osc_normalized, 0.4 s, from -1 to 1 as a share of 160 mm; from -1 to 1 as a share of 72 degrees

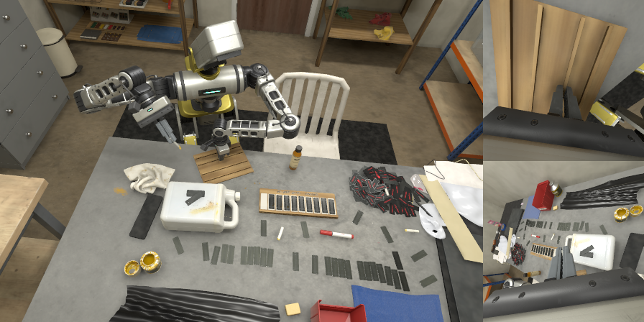R 461 -193 1133, 61 37 -70, 12 -91 -39, 1. L 263 3 719, 0 0 -100, -99 -14 0, 5. Base. Camera 1090 -158 1848, -56 18 -81, 25 97 4

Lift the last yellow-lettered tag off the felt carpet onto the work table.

[0.000, 0.000, 0.000, 0.000, 0.000, 0.000, 1.00, 0.007, -0.054, 0.000, 0.000, 0.000, 0.251, 1.00, 0.000, 0.000, 0.000]
